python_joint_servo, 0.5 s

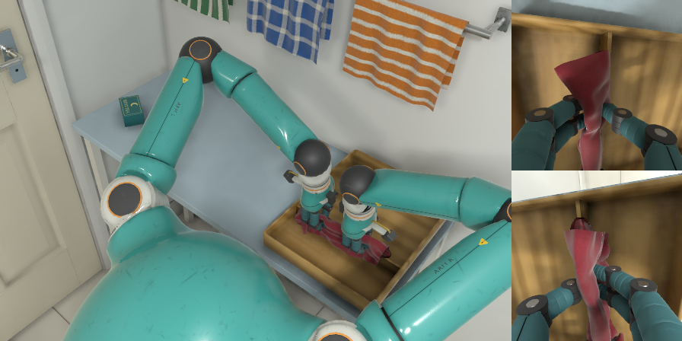R joints 150 58 -105 127 -88 68 99, 446 -68 78, 28 0 -96, -96 1 -28, 0, tips 0 -14 145, 12 -1 146, -12 1 145. L joints 150 53 -103 124 -87 68 100, 451 39 79, 28 0 -96, 96 0 28, 5, tips 0 13 145, 12 -8 146, -12 -10 147. Torso joints 309. Base. Camera -257 -363 966, 56 47 -68, 65 -76 1
right.servo_j([2.616, 1.006, -1.826, 2.220, -1.529, 1.185, 1.727])
right.gripper.move(0.000)
right.move_thumb(0.000, -0.014, 0.145)
right.move_index(0.012, -0.001, 0.146)
right.move_middle(-0.012, 0.001, 0.145)
left.servo_j([2.614, 0.920, -1.804, 2.158, -1.520, 1.183, 1.740])
left.gripper.move(0.005)
left.move_thumb(0.000, 0.013, 0.145)
left.move_index(0.012, -0.008, 0.146)
left.move_middle(-0.012, -0.010, 0.147)
torso.move(0.309)
base.move(0.000, 0.000, 0.000)

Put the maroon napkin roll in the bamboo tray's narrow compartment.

right.servo_j([2.615, 0.985, -1.862, 2.269, -1.625, 1.159, 1.821])
right.move_thumb(0.000, -0.005, 0.142)
right.move_index(0.012, -0.007, 0.142)
right.move_middle(-0.012, -0.006, 0.142)
left.servo_j([2.603, 0.904, -1.824, 2.206, -1.607, 1.170, 1.825])
left.gripper.move(0.000)
left.move_thumb(0.000, 0.005, 0.142)
left.move_index(0.012, -0.002, 0.144)
left.move_middle(-0.012, -0.002, 0.143)
